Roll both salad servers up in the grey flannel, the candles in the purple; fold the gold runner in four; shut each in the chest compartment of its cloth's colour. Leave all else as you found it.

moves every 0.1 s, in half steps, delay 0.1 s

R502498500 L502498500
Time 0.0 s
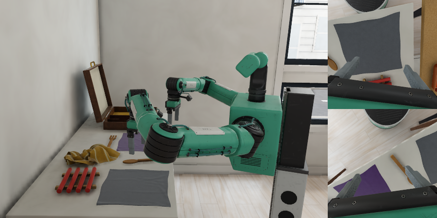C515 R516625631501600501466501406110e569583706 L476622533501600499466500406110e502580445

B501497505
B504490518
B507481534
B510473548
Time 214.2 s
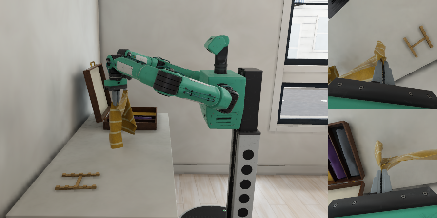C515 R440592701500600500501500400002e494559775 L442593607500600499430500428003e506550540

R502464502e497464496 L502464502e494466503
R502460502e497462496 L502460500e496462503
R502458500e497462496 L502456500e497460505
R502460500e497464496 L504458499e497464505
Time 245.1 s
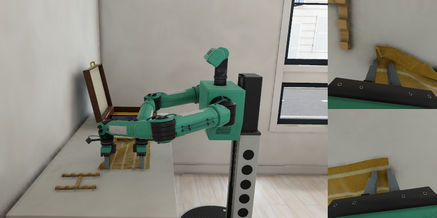C515 R475675596500600500502500400023e485608689 L431674594500600500498500600024e502601537

R501504508500500500495 L503504508502500500495
R501504508 L503504508
R501504508500500500495 L501504508500500500495
R502504510 L502504512
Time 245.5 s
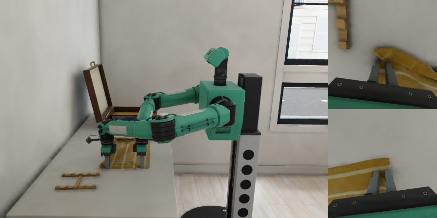C515 R476675597500600500502500400014e485608690 L431674595500600500498500600015e502601537

R500504512500500500495 L502504512500500500495
R500504510500500500495 L502504510500500500495
hold
hold
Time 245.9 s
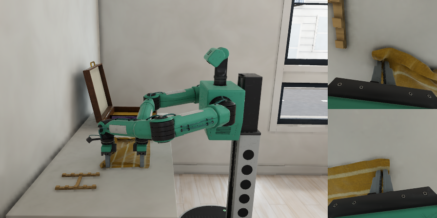C515 R475675599499600499502499400005e484608692 L431674597500600499498501600006e501601538

L502506502
R503502504500500500490
R503504504 L502504502
hold
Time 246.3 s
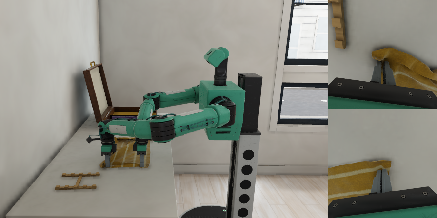C515 R475675599499600499502499400002e484608692 L431674597500600500498500600006e501601538

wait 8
L502506502
hold
L502504502
hold
hold
hold
hold
hold
L500506502
hold
L502504502
hold
hold
hold
hold
hold
hold
hold
L500506502
hold
L502504502
hold
hold
hold
hold
hold
L500506502
hold
L502504502
hold
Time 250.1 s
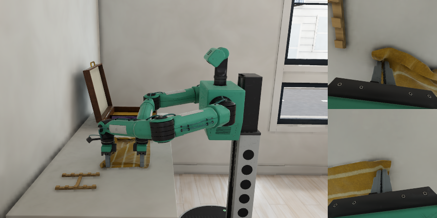C515 R475675599499600499502499400002e484608692 L431674597500600500498500600006e501601538

hold
hold
hold
L500506502
hold
L502504502
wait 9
R503500504502500498504 L500500502502500500497
R503494506 L501496504
R505488505502500500500 L501488506
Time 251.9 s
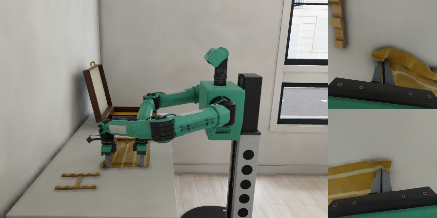C515 R475675599500600499501499400002e484608692 L431674597500600500498500600002e501601538

R505480505 L503480508
R505478505 L503478508500502502497
R503478508 L503478508
R503480508 L501480508500500500500
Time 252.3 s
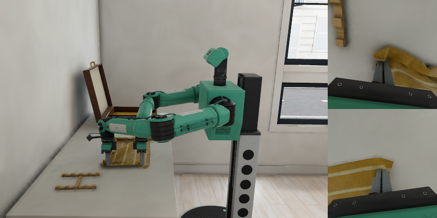C515 R475672600500600500501500400002e484606693 L431671598500600501499499600002e501600538

R503480508 L501480508500500500504
R504480510 L503480508
R504480510 L503480508
R504482510 L501482508
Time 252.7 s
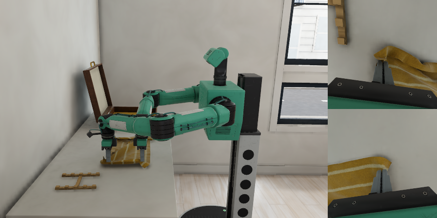C515 R476668601500600500501500400002e483604694 L432667599500600501499499600002e501598538

R503484508 L501484508
R503488508 L503488508
R503492506 L503490506
R503494504
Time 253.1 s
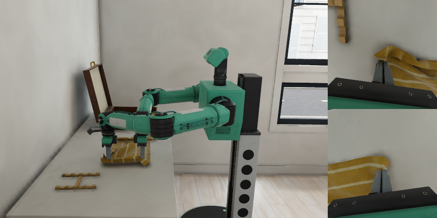C515 R476664603500600500501500400002e483602696 L432664600500600501499499600002e501597539

hold
hold
hold
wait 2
R504480515 L504480515
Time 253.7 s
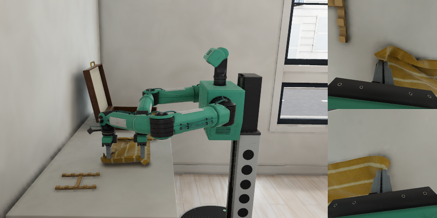C515 R476664603500600500501500400002e482602696 L432664601500600501499499600002e501597539

R509460529 L507458531
R511440545 L511440547e487470520
R513430557 L513430557e480466529
R514428563 L514428561e479468534
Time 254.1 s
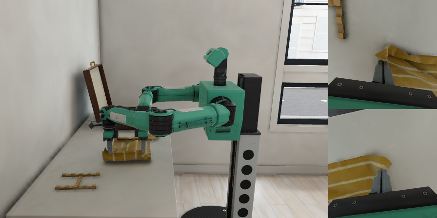C515 R477656608500600500501500400002e481598702 L433656606500600501499499600002e499593541

R514430563 L516432562e479468536
R514436563 L516436562
R514436565 L515436567
R517440568 L517440568
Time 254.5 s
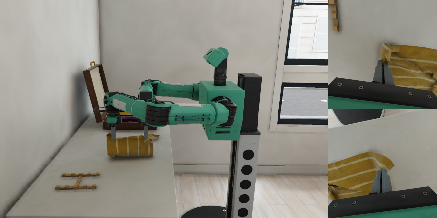C515 R479641622500600500501500400002e479589715 L436641620500600500499500600002e496586548

R517442568502498500500 L517442568
R517446570 L517446570e480468552
R517450570 L517450572
R518452574 L518452574
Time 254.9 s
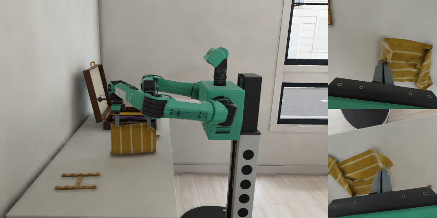C515 R483629637500600501502501400002e479583729 L439629635500600500499500600002e491579558

R518454576 L518454576
R520456578 L521456580
R521460580e518482574 L521460580e486474565
R520466574500500500500e528464575 L520466574e488476563
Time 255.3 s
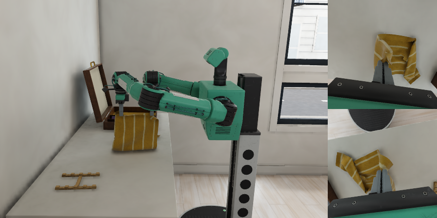C515 R486619653500600501502501400002e482579745 L443619651500600500499500600002e488574570

R518472564e529462566 L518470564e491484556
R516478548e522482549 L514478548e493490546
R510484535e514496534 L510484535
R505492517 L507494517
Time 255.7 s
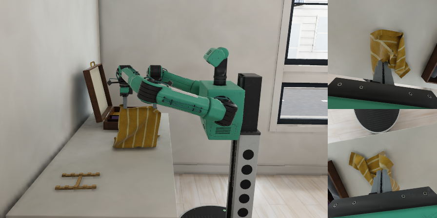C515 R489612667500600500502500400002e488572759 L446613666500600500499500600002e486569582

L503498504
hold
hold
hold
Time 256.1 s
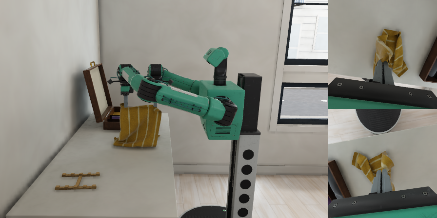C515 R490612670500600501502501400002e488572761 L446612668500600500499500600002e486568584

hold
hold
hold
R504496499 L504494499
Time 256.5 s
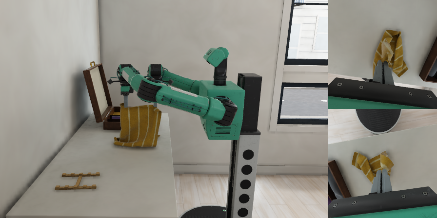C515 R490612670500600500502500400002e488572761 L446612668500600500499500600002e486568584

R504490499e500494500 L504488499e498494502
R502482500e500484500 L502482500e498486502
R502474500e500478500 L502474500e498480502
R502468500e498474500 L502468500e498474502
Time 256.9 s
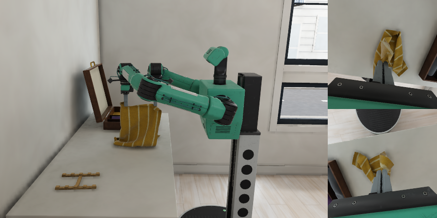C515 R490610670500600500502500400002e488570761 L446610668500600500499500600002e486566584

R502462500e498466500 L502462500e498466502
R504456499e500460500 L504456499e498460502
R504450499e500458500 L504450497e501458504
R504448499e500460498 L502448498e501460504
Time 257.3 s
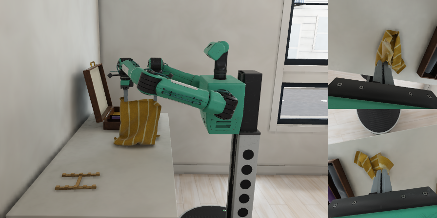C515 R490601670500600500502500400002e489562761 L446602668500600500499500600002e486558584

R502454500e500464498 L502456500e499464504
R502460500e498464500 L502460500e499466504
R502460500e498464500 L502460500e498466502
R502460500e498464500 L502458500e498464502
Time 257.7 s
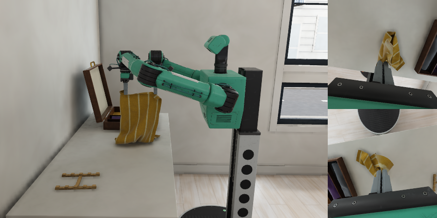C515 R490591670500600501502501400002e489552761 L446592668500600500499500600002e486549584

R504458499e498462500 L504456499e498462502
R504456499e500460500 L504456499e498460502
R502458500e500462498 L502460500e498462502
R502458500e498462498 L502458500e499462504
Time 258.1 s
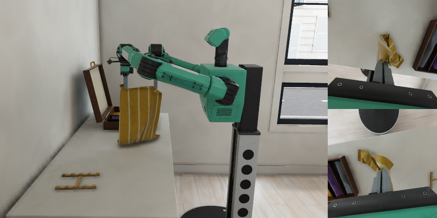C515 R490582670500600500502500400002e489543761 L446582668500600500499500600002e486540584

R502458500e498462498 L502458500e498462502
R504456497e498460498 L502456498e498460502
R504454497e500460498 L504454497e498460502
R504456499e500460500 L504454499e499462504
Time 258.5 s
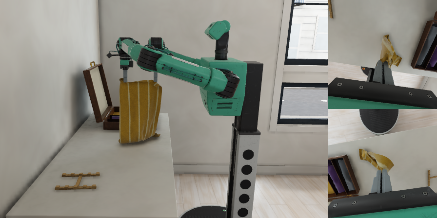C515 R490573670500600500502500400002e489534761 L446573668500600500499500600002e486531584

R504460499e500464500 L504460499e499464504
R502460500e498466500 L502462500e499466504
R502460500e498466500 L502460500e499466504
R502462500e498466500 L502460500e499464504
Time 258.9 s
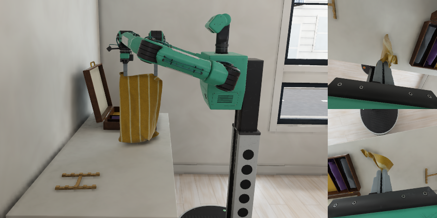C515 R490564670500600500502500400002e489525761 L446564668500600500499500600002e486522584

R504462499e498466500 L504460499e498464502
R504458499e498462500 L504458499e498464502
R504456499e500460500 L502456498e498462502
R502456500e500462498 L502456498e499462504
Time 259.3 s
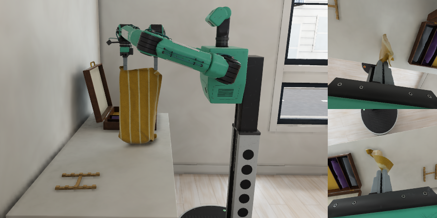C515 R490555670500600500502500400002e489516761 L446556668500600500499500600002e486513584

R502460500e498466498 L504460499e499466504
R504460497e498464498 L504460499e499466504
R504460497e498464498 L502460500e499464504
R504462499e498466500 L502462500e499464504
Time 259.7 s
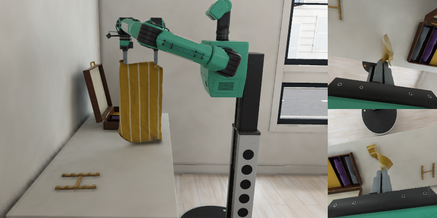C515 R490546670500600501502500400002e489508761 L446547668500600500499500600002e486504584

R504462499e498466500 L504460499e498464502
R502458500e498462500 L504458499e498464502
R502456500e500460500 L502456498e499462504
R504458499e500464500 L502458498e499464504
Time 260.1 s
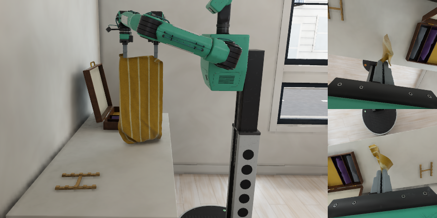C515 R490538670500600500502500400002e489499761 L446538668500600500499500600002e486495584

R504462499e498468500 L504462499e499466504
R504466499e498468500 L504466499e496468503
R502470500e498468500 L504470499e496468503
R502478500e498478500 L504478499e496478503
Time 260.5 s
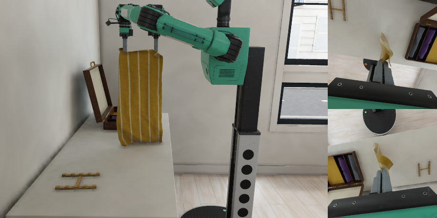C515 R490530670500600500502500400002e489490761 L446530668500600500499500600002e486487584

R504486499 L502486498e497490505
Le499498504
hold
L504496499
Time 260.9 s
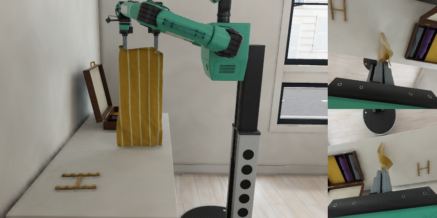C515 R490527670500600500502500400002e488487762 L446527668500600500499500600002e486483584

hold
hold
hold
hold
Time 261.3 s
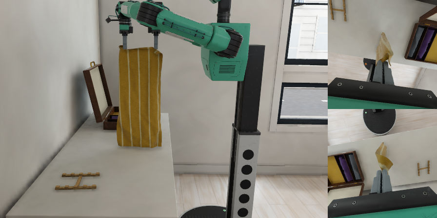C515 R490527670500600500502500400002e489487762 L446527668500600500499500600002e486483584

hold
hold
hold
hold
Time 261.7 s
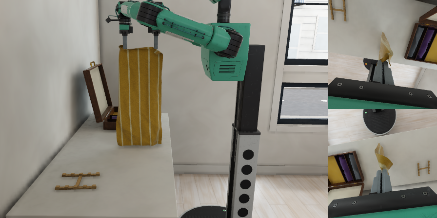C515 R490527670500600500502500400002e489487762 L446527668500600500499500600002e486483584

hold
hold
hold
hold
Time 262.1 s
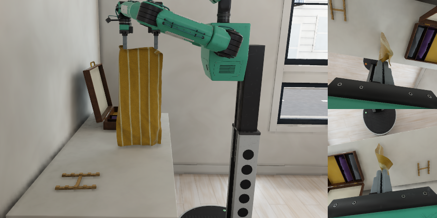C515 R490527670500600500502500400002e489487762 L446527668500600500499500600002e486483584

hold
hold
hold
hold
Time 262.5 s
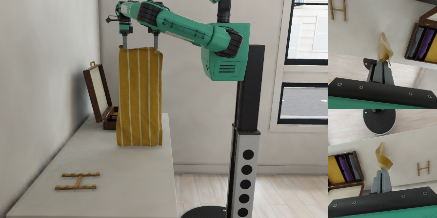C515 R490527670500600500502500400002e489487762 L446527668500600500499500600002e486483584

hold
hold
hold
hold
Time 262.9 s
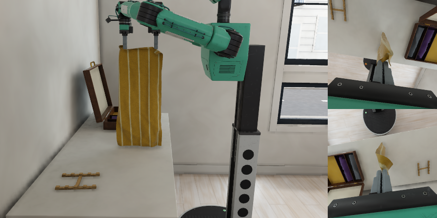C515 R490527670500600500502500400002e489487762 L446527668500600500499500600002e486483584

hold
hold
hold
hold
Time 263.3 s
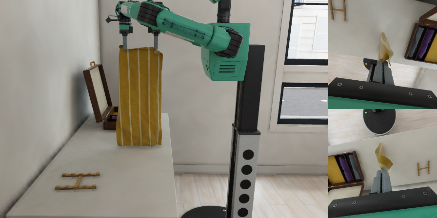C515 R490527670500600500502500400002e489487762 L446527668500600500499500600002e486483584

hold
hold
hold
R504492485 L504492485
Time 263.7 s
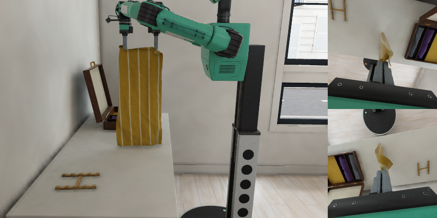C515 R490527670500600500502500400002e489487762 L446527668500600500499500600002e486483584

R503484469 L503484469
R504480451 L505478453500498500500
R504478439 L505478441
R504484433 L504482435e511500456
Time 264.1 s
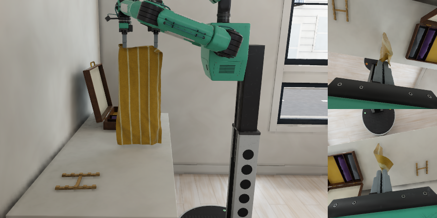C515 R490524664500600501502501400002e487485755 L446524663500600500498500600002e487483579

R504492435 L504490437e515500453
R504496439498500500500 L504496439e515502453
R505498441 L505498441e515506453
R505498441 L505498441e515508455
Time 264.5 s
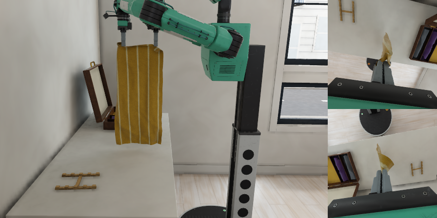C515 R490522650500600501502501400002e484482742 L447522648500600500498500600002e491482567

R504498439 L504498439e517510455
R504498437 L504498437e517510457
R504498437 L504498437e519510456
R504498439 L504498439e520510458
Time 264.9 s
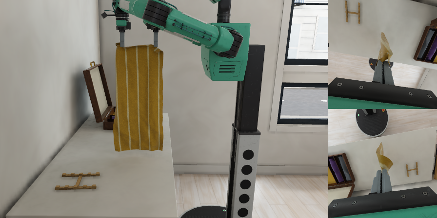C515 R490522636500600500501500400002e484481728 L447522634500600500498500600002e495484556

R502498439 L504498439e520510460
R503498441 L504498439e522512460
R505498441 L505498441e523508464
R505498444 L504496447
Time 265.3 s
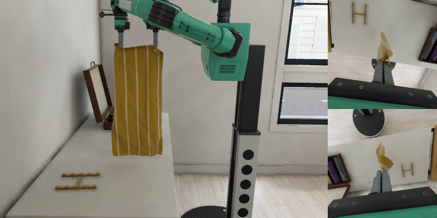C515 R490522621500600501501501400002e485480714 L447522620500600500498500600002e501486546

R505498455 L505496453
R503498465 L504498463
R502498477 L502498475
R503498491 L503498491
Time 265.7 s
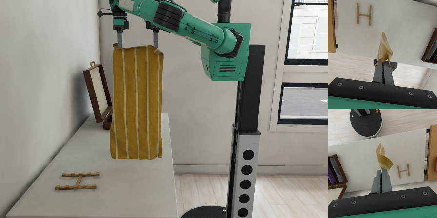C515 R491522610500600500501500400002e487480703 L448522608500600501498499600002e506488539

hold
hold
R505498503
hold
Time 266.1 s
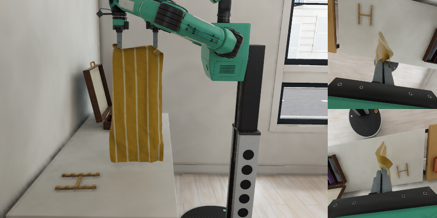C515 R491522609500600500502500400002e487480702 L448522607500600500498500600002e506488538

hold
hold
hold
L503498504
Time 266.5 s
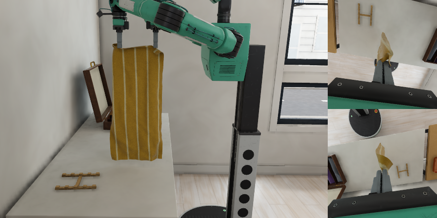C515 R491522608500600500502500400002e487480701 L448522607500600500498500600002e506488538

hold
hold
hold
hold
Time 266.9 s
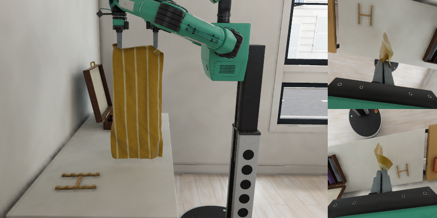C515 R491522609500600500502500400002e487480701 L448522607500600500498500600002e506488538

R505498503 L505496503
hold
hold
hold
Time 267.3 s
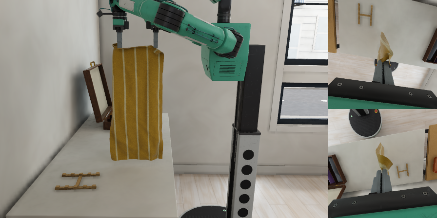C515 R491522608500600500502500400002e487480701 L448522607500600500498500600002e506488538

R503498504 L503498504
R503500506 L503500506
R503506516 L502506514
R500514528 L500514528
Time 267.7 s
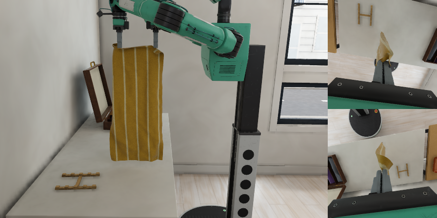C515 R491522609500600500502500400002e487480702 L448522607500600500498500600002e506488538

R499522543 L499522545
R498530553 L499530555e474504530
R501536557 L501536557
R503538556 L503536554
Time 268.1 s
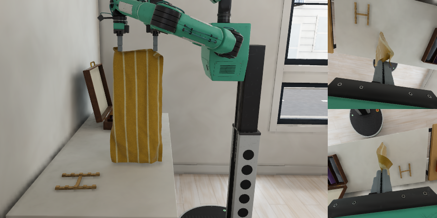C515 R490528617500600500502500400002e484483710 L447528615500600500498500600002e502489542

R502536552 L504538550500500500500
R502538550 L504540550
R504542550 L502540550
R502542550e494522550 L502540552e475512536
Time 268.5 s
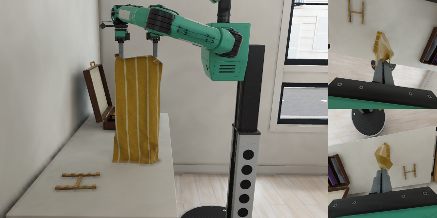C515 R490536628500600500502500400002e482488721 L447537626500600500498500600002e497492549

R502542552e496522549 L500542553
R502542552e496526549 L502542550
R502542548e497526545 L504544550
R501544546 L502544548
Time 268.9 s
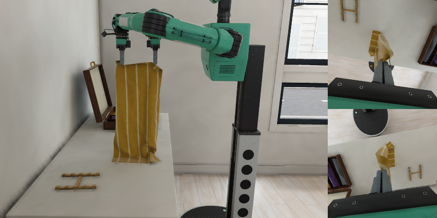C515 R490546639500600500502500400002e480492732 L447546637500600500498500600002e492495556

R502544548 L501542546
R504544548 L504544548
R503544546 L502544548
R502544548 L501544546
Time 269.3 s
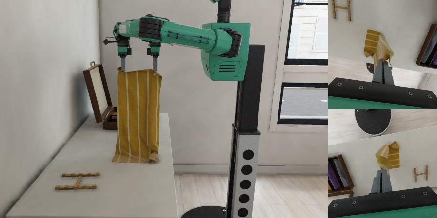C515 R490556649500600500502500400002e481498742 L447557648500600500498500600002e487500564

R502544548 L502542548
R502544548 L504544548e485520543
R502544548 L503542546
R501542546 L501542546
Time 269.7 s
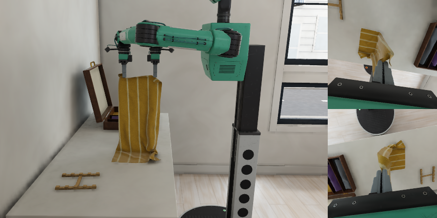C515 R490567660500600500502500400002e482504753 L446567658500600500498500600002e484505573

R503544546 L501542546
R503544546 L501544546
R501544546 L503544546
R501542544e519518542 L503542546e494520527
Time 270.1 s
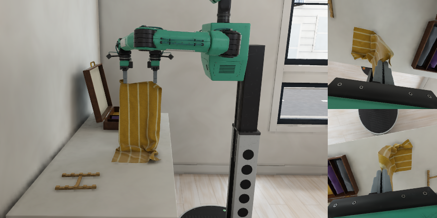C515 R490577670501600500502500400002e485511763 L446577669501600500498500600002e481510583

R501544546 L503544546
R501544546 L501544546
R503546546 L501546546
R501544546 L501542544
